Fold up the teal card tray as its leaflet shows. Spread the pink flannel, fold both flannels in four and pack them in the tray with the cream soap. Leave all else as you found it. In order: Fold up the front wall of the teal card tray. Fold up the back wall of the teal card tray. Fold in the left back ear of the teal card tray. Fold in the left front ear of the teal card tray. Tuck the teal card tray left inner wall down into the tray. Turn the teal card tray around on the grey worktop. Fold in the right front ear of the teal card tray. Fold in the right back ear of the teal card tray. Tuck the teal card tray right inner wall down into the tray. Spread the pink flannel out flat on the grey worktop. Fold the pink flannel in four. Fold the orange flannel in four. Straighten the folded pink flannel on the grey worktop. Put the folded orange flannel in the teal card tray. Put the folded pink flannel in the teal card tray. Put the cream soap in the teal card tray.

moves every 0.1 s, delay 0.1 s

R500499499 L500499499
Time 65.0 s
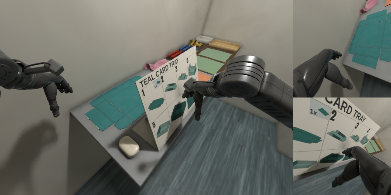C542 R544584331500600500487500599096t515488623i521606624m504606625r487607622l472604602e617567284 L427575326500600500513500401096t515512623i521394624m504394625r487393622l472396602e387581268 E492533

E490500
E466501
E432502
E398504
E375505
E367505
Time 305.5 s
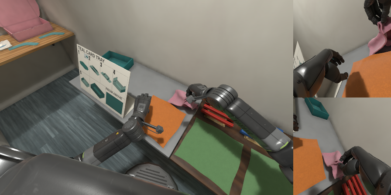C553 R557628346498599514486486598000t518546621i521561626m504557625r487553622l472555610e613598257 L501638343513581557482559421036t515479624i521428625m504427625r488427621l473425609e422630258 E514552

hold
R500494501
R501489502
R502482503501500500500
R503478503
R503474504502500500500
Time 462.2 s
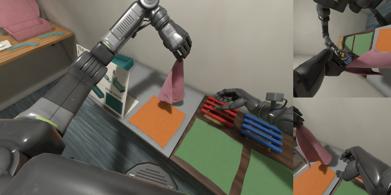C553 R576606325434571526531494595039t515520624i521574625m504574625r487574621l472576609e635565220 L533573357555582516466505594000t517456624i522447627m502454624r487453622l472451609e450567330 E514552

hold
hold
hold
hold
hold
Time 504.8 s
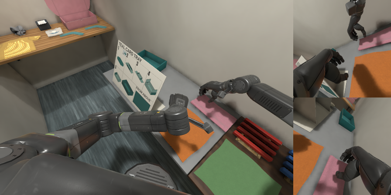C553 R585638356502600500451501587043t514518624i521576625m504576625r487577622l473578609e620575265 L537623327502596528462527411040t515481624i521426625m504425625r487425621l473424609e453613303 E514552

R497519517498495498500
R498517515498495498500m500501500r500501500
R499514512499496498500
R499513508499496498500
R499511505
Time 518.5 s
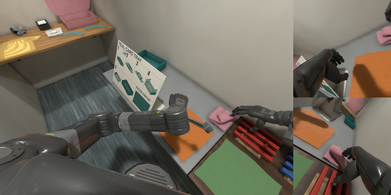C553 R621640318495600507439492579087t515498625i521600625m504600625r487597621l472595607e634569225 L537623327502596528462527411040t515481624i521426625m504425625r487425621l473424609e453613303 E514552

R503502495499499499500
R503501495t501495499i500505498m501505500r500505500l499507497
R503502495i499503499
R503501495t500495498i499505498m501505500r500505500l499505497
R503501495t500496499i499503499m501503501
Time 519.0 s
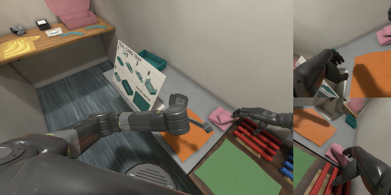C553 R623642315496600506439493579096t515491624i521606623m504607625r488603621l472602604e634568224 L537623327502596528462527411040t515481624i521426625m504425625r487425621l473424609e453613303 E514552

R502500496i499500500l500502499
Ri499497501m501499501
Ri499494501
R499499500i499493502m500498500
Ri499494502
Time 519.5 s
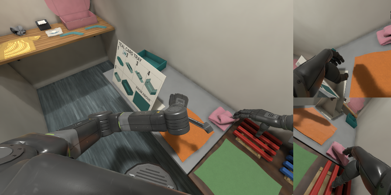C553 R625642314496600506439493579096t515487623i521606624m505609626r487607621l472605602e634568223 L537623327502596528462527411040t515481624i521426625m504425625r487425621l473424609e453613303 E514552

Ri500499501m499498499
Ri501503500m499499500
Ri501505499
hold
hold
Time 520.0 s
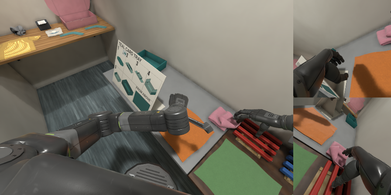C553 R625643314496600506439493579096t515487623i521606624m504607625r487607621l472605602e634568223 L537623327502596528462527411040t515481624i521426625m504425625r487425621l473424609e453613303 E514552

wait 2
R497493502499499499500t500502501i500498501m500497500r500497500l500498501
R496488504498500499500t500505502m500498500r500495500l500496502
R494484506498500498500t500517504i500492503m500495501
R494486506498500498500t500504501i500497501m500496500r500496500
R494486506498500498500t500502500i500496501m500496500r500497500
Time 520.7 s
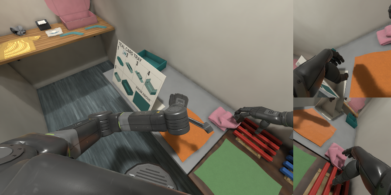C553 R623639315497600504438495579090t515497626i521601626m504603626r487602621l472601604e635568224 L537623327502596528462527411040t515481624i521426625m504425625r487425621l473424609e453613303 E514552

R493489506498500499500t500499498i500500499m500497499r500495500l500498501
R493491507498500498500i500500499m500496499l501496502
R492494508498500498500t500503500i500500499m500496500r500495500l501495503
R492496509498500498500t500503500i500497498m500495500l500496502
R491498509498500498500t500509501i500505499m500498501r500499500l500499501
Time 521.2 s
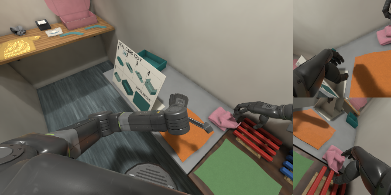C553 R621634319500600500438500579082t515498624i521594627m504597625r488595621l473597606e635567227 L537623327502596528462527411040t515481624i521426625m504425625r487425621l473424609e453613303 E514552

R491499509498500498500t500520500i500499500m500496500
R490499510498500498500t500503500i500503499m500496500r500494500l500499501
R490499510497501497500t500500499i500494499m500496500r500494500l500495502
R489499511497501497500t500497499i500494498m500495500r500494500
R488499512i500492499m500495500r500495500
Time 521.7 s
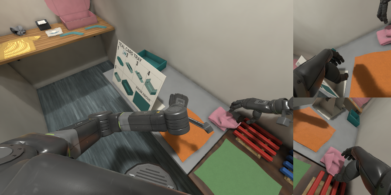C553 R617635323504600496439506579070t515507624i521593626m504591625r488590621l472593608e634569232 L537623327502596528462527411040t515481624i521426625m504425625r487425621l473424609e453613303 E514552

R488500512498500498500t500504500i500491500m500495500r500495500l500494501
R489500512498500497500i500495500m500495500r500495500l500493501
R488500512497500497500t500505500i500495500m500495500r500495500l500494500
R488500512498501497500i500496500m500495500r500495500l500495500
R488500512498500498500t500504500i500495500m500495500r500495500l500495500
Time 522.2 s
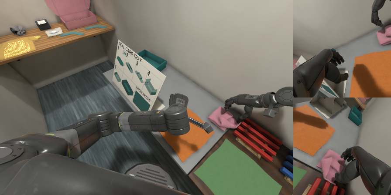C553 R612635329508599492439511579056t515512624i521583625m504583625r488582621l473584609e632571240 L537623327502596528462527411040t515481624i521426625m504425625r487425621l473424609e453613303 E514552

R488500512498500498500t500504500i500495500m500495500r500495500l500495500e495501517
R489500512498500498500t500504500i500495500m500495500r500495500l500495500e495499517
R488504513497501497500t500504500i500495500m500495500r500495500l500496500
R487510513497500497500t500504500i500495500m500495500r500495500l500495500
R486515515497500497500i500495500m500495500r500495500l500496500
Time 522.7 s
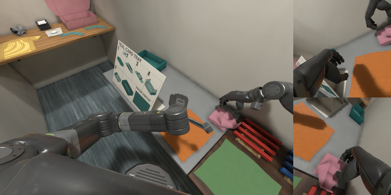C553 R607637335511599487441517579042t515518624i521575626m504576625r488575621l473577609e629572248 L537624327502596528462527411040t515481624i521426625m504425625r487425621l473424609e453613303 E514552

R487519514497500497500t500504500i500494500m500495500r500495500l500495500
R489521512497500497500i500495500m500495500r500496500l500496500
R492520508497500497500t500504500m500496500r500497500
R495517504t500504500m500497500l500498500
R497514501t500504500
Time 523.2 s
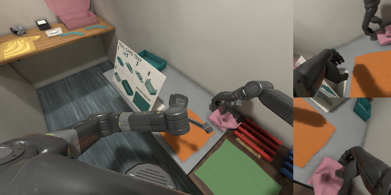C553 R602647341516597482441524577030t515523624i521568626m504568625r488568621l473571609e624577258 L537624327502596528462527411040t515481624i521426625m504425625r487425621l473424609e453613303 E514552

R498512499t500505499i500497499m500498499
R499511499t500501500i501500500m500500499
R500510499m500501500
R499510499500500500500m500501501
R499508500
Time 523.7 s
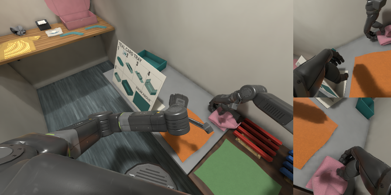C553 R602653341516597482442524577026t515526624i521567625m504568625r488568621l473570609e622580259 L537624327502596528462527411040t515481624i521426625m504425625r487425621l473424609e453613303 E514552

R499507500
hold
R499501499t500502500i499497500m500497500r500498500l500497500
R498499500t500506499i499497499m500498499r500494500l500494500
Rt501518495i499490497m500494498r500494500l500494500
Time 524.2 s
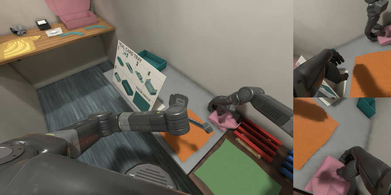C553 R602656341516597482442524577025t515526624i521566626m504566626r488567621l473568609e621581260 L537624327502596528462527411040t515481624i521426625m504425625r487425621l473424609e453613303 E514552

R497499501t503530489i500485495m500492497r500495500l500495500
R498499501t503530487i500484495m500491497
R497500501m500493498r500497500l500498500
R498500501t502520491i499486496m500493498r500497500l500498500
R498499501t502521490i499485495m500493498r500497500l500497500
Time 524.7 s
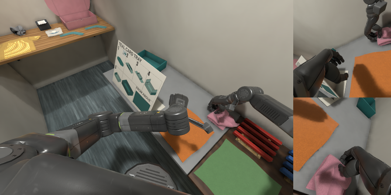C553 R601656342516597482442524577003t517542620i521560624m504560624r488560621l473562609e621582260 L537624327502596528462527411040t515481624i521426625m504425625r487425621l473424609e453613303 E514552

R498499501t502522489i499484494m501492497r500497500l500497500
Rt502523489i499483494m501491497r500497500l500496500
Rr500497500
Rt502524488
Rt502525488i499482493m500491497r500498500l500498500
Rr500498500
Rt502526487m500491496r500498500
Ri498481493m500490496r500498500l500499500
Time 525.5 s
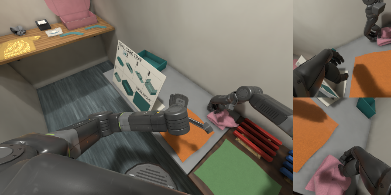C553 R601656343516597482442524577002t517542622i522559625m504558625r488554622l473556609e620582261 L537624327502596528462527411040t515481624i521426625m504425625r487425621l473424609e453613303 E514552

Rr500498500l500499500
Rt502527487i498480492
Rt503528486r500498500l500498500
Ri499480492m501490496
Ri499479491
Rm501489495r500498499l500499500
R499500499t502529485
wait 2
R499496498
R500493498
R500490498
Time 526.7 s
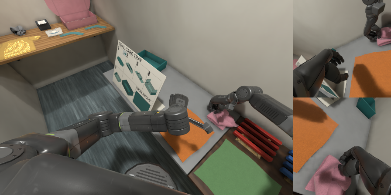C553 R601656343516597482441524577001t517541622i522559626m503556625r487551622l473553609e620582261 L537624327502596528462527411040t515481624i521426625m504425625r487425621l473424609e453613303 E514552

R501489498
R501487498501500501500
R501486497502500502500
R501486497502500503500
R501486497502500503500
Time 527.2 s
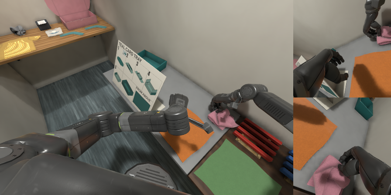C553 R602651342515597483441523578001t517541623i523559626m503556625r487551621l473553609e622580259 L537624327502596528462527411040t515481624i521426625m504425625r487425621l473424609e453613303 E514552

R501486497502500503500
R501486497502500502500
R501489497
hold
R499498499
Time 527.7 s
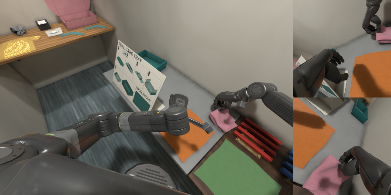C553 R602645341511598486440518578001t517542622i523559626m503556625r487551621l473553609e625578255 L537624327502596528462527411040t515481624i521426625m504425625r487425621l473424609e453613303 E514552

hold
hold
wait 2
R500492497502501501500e505494495
R501486495503502502500
R502481494504502503500
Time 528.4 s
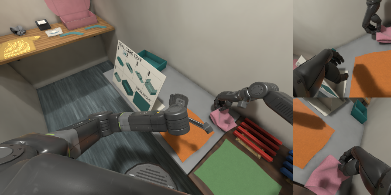C553 R603643340510599487441516579001t517542622i523559626m503556625r487551621l473553609e625577255 L537623327502596528462527411040t515481624i521426625m504425625r487425621l473424609e453613303 E514552

R501482494504502503500
R501482494504502503500
R501483495504502503500
R500483495503502503500
R500484495503502502500
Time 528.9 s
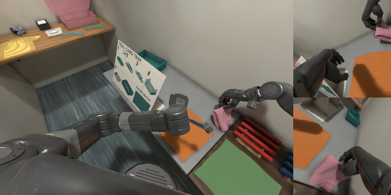C553 R604635338505600493443508582001t517542622i523559626m503556625r487551621l473553609e629573248 L537623327502596528462527411040t515481624i521426625m504425625r487425621l473424609e453613303 E514552

R500484496503502502500
R500484496503503502500
R499485497503503502500
R499485497503503502500
R499485497503503501500
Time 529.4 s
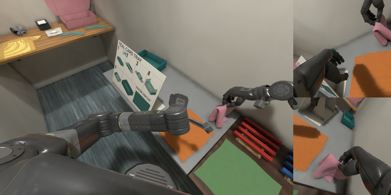C553 R604628337501600498446502584001t517542622i523559626m503556625r487551621l473553609e631571243 L537623327502596528462527411040t515481624i521426625m504425625r487425621l473424609e453613303 E514552

R499485497502503501500
R499486497502503501500
R499486498503503502500
R499487498503503502500
R498488498503503502500
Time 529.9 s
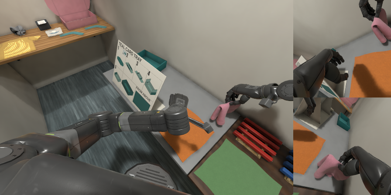C553 R604622336499600503451497587001t517542622i523559626m503556625r487551621l473553609e633569239 L537623327502596528462527411040t515481624i521426625m504425625r487425621l473424609e453613303 E514552

R498492498
hold
hold
hold
hold
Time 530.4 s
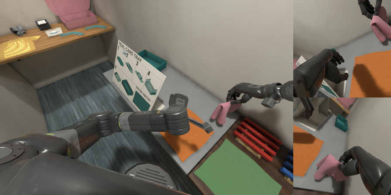C553 R603620335497600505453495588001t517542622i523559626m503556625r487551621l473553609e633568237 L537623327502596528462527411040t515481624i521426625m504425625r487425621l473424609e453613303 E514552

hold
hold
hold
hold
hold
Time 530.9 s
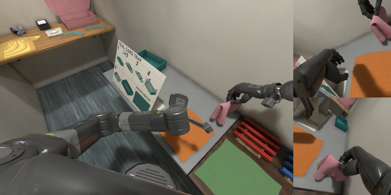C553 R603620335497600505453495588001t517542622i523559626m503556625r487551621l473553609e633568237 L537623327502596528462527411040t515481624i521426625m504425625r487425621l473424609e453613303 E514552

hold
hold
hold
hold
hold
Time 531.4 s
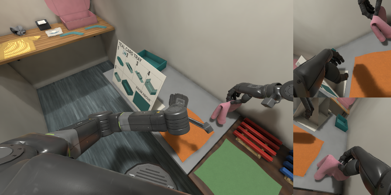C553 R603620335497600505453495588001t517542622i523559626m503556625r487551621l473553609e633568237 L537623327502596528462527411040t515481624i521426625m504425625r487425621l473424609e453613303 E514552

hold
hold
R500503500499498499500
R500507500498497499500
R500510500498496499500
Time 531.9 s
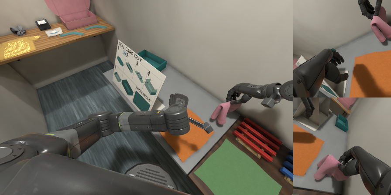C553 R604621336498600504451496587001t517542622i523559626m503556625r487551621l473553609e633568238 L537623327502596528462527411040t515481624i521426625m504425625r487425621l473424609e453613303 E514552

R500511500498496498500
R500512501498496498500
R500512501498496498500
R499511503497496498500
R497512505496497497500
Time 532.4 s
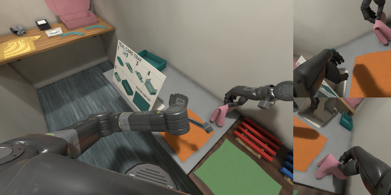C553 R604627336500600500446500584001t517542622i523559626m503556625r487551621l473553609e632570241 L537623327502596528462527411040t515481624i521426625m504425625r487425621l473424609e453613303 E514552

R493512509496497497500
R492513511496498497500e493503520
R490513512496498497500
R490513512496498497500
R490513512496498497500
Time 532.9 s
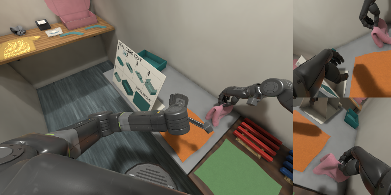C553 R602634341505600493442508581000t517542622i523559626m503556625r487551621l473553609e629573249 L537623327502596528462527411040t515481624i521426625m504425625r487425621l473424609e453613303 E514552

R490513512496498497500
R490512512497499497500
R489511512497499497500
R490511512497500497500l500499500
R489512512497499497500
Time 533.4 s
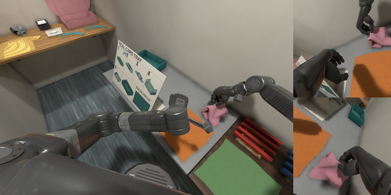C553 R597640346509599487441516579000t517542622i523559626m503556625r487551621l473553609e623576259 L537623327502596528462527411040t515481624i521426625m504425625r487425621l473424609e453613303 E514552

R490512511497499497500
R490511510497499497500
R491511510498500497500i497479491
R490511510498500498500
R490511510498500498500
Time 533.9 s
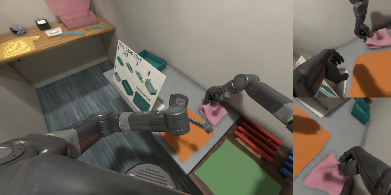C553 R593647352514597482441523577000t517543622i522558626m503556625r487551621l473552609e617578268 L537623327502596528462527411040t515481624i521426625m504425625r487425621l473424609e453613303 E514552

R491511509498500498500
R491510509498500498500r500499500
R492510508498500498500
R494506505
hold
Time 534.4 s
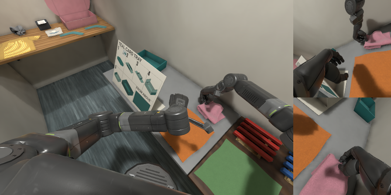C553 R590652356517596478442527576000t517543622i522558626m503555625r487550621l473552609e610581275 L537623327502596528462527411040t515481624i521426625m504425625r487425621l473424609e453613303 E514552

hold
hold
hold
R499497500t502525488i498481492m501492496r500501500l500501500
R499495500t500513495i499488496m501496498r500504500l499504500
R498494501501500501500t499494501i499501499m501506500r500511500l499510500
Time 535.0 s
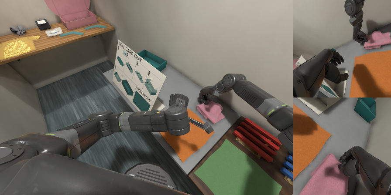C553 R589653356517596478442527576000t517543622i522558626m503555625r487550621l473552609e609581276 L537623327502596528462527411040t515481624i521426625m504425625r487425621l473424609e453613303 E514552

R498493501503500502500t499493502i500500499m500503500r500508500l500505500
R497492501504500503500t498486502i499506499m500508500r500510500l500507500
R498491501504500503500t499491502i500503500m500503500r500503500l500504500
R498491500504500503500t500490500i500507500m500507500r500507500l500508500
R499490500504500503500t500498500i500501500m500501500r500503500l500505500
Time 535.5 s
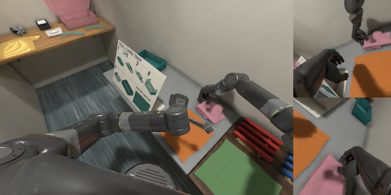C553 R589650357513598482441522577017t515531625i521563625m504563625r487562621l472562609e611581274 L537623327502596528462527411040t515481624i521426625m504425625r487425621l473424609e453613303 E514552

R499489499504500503500t500495499i500506500m500506500r500508500l500509500
R499488499504500503500t500499500i500502500m500502500r500503500l500504500
R499487498505500503500t500494500i500507500m500507500r500507500l500508500
R500486499505500503500t500498500i500502500m500502500r500502500l500502500
R499485499504500503500t500493500i500507500m500507500r500507500l500506500e508494493
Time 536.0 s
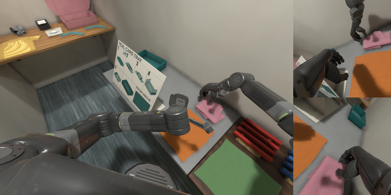C553 R589645357508599489440514579028t515525624i521568625m504568625r487569621l472571609e614580270 L537623327502596528462527411040t515481624i521426625m504425625r487425621l473424609e453613303 E514552

R499485499503500503500t500492500i500507500m500507500r500507500l500507500
R499489499
R499494499501500501500
hold
hold
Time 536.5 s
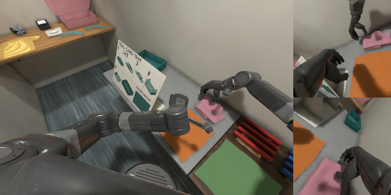C553 R589640358505600494439507579046t515516624i521577625m504577625r487578621l472580609e617579268 L537623327502596528462527411040t515481624i521426625m504425625r487425621l473424609e453613303 E514552

hold
R506500489
R513500477499500499500
R522502462499500497500
R526503456498499497500
R526506455498499496500
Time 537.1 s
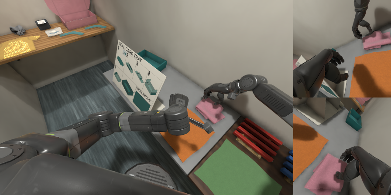C553 R593640350506600494439509579047t515516624i521577625m504578625r487578621l472580609e622578261 L537623327502596528462527411040t515481624i521426625m504425625r487425621l473424609e453613302 E514552

R522506462498499497500
R515509471498500497500
R510510479498500497500
R505515485
R504519489
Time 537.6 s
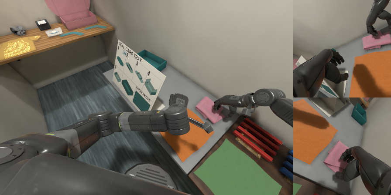C553 R603645333512599491440514578047t515516624i521577625m504578625r487578621l472580609e629576247 L537623327502596528462527411040t515481624i521426625m504425625r487425621l473424609e453613303 E514552

R502520493
R501516496
R499512498
R499508499
R499504500
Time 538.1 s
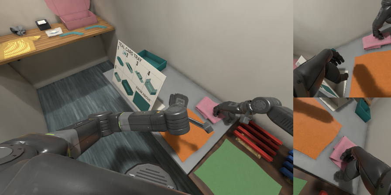C553 R605653330512599490439515578047t515516624i521577625m504578625r487578621l472580609e628579245 L537623327502596528462527411040t515481624i521426625m504425625r487425621l473424609e453613303 E514552

R499502500
Re500497502
R499499499
hold
hold
